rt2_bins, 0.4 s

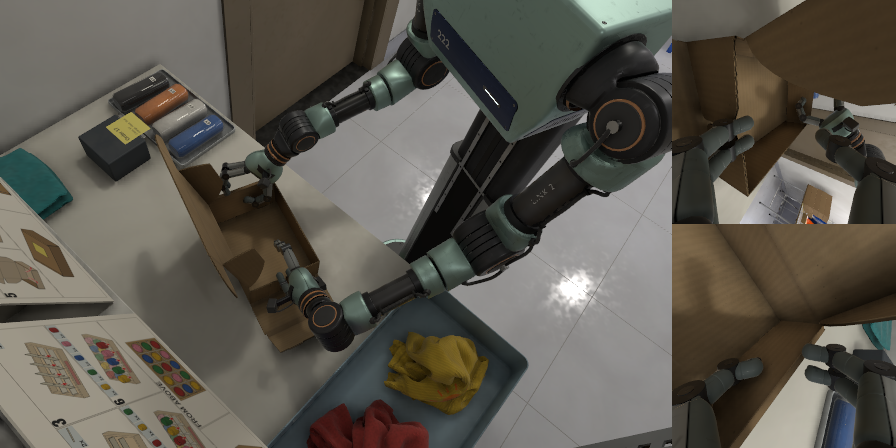R 457 -225 68, 67 -2 -75, 65 -48 59, 39, tips 0 -29 129, 12 26 134, -12 28 131. L 432 -6 107, 2 -88 -47, 1 -47 88, 66, tips 0 43 142, 12 -40 143, -12 -41 144. Base. Camera 651 416 1080, -33 -40 -86, -88 45 12

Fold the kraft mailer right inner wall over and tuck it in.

0 128 128 128 127 128 130 180 128 128 128 128 129 126 128 128 128 128 128 128 128 128 128 105 128 128 128 128 127 129 128 127 128 128 128 128
